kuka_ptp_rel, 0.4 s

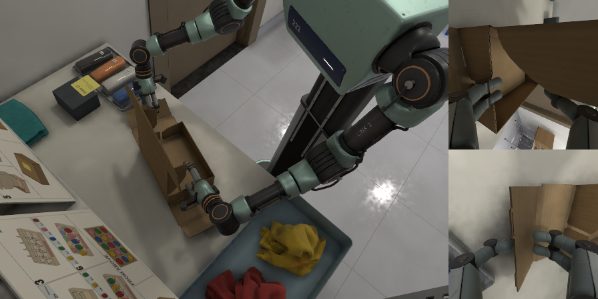R joints 10 22 56 48 -71 -116, 442 -347 27, 8 39 -92, -9 92 38, 27, tips 0 -23 129, 12 21 131, -12 21 131. L joints 7 -4 63 61 -76 74, 433 0 107, 5 -88 -47, 3 -47 88, 67, tips 0 43 142, 12 -41 143, -12 -42 143. Torso joints 921. Base. Camera 651 416 1080, -33 -40 -86, -88 45 12

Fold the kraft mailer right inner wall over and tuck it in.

R: PTP_REL {A1 -0.18, A2 0.15, A3 0.29, A4 0.78, A5 -0.14, A6 -0.17}
R: GRIP(16.0)
R: SET_thumb({thumb_x 0.0, thumb_y 4.6, thumb_z 0.2})
R: SET_index({index_x 0.0, index_y -5.9, index_z 0.0})
R: SET_middle({middle_x 0.0, middle_y -5.9, middle_z 0.0})
L: GRIP(79.8)
L: SET_middle({middle_x 0.0, middle_y 1.1, middle_z -0.1})
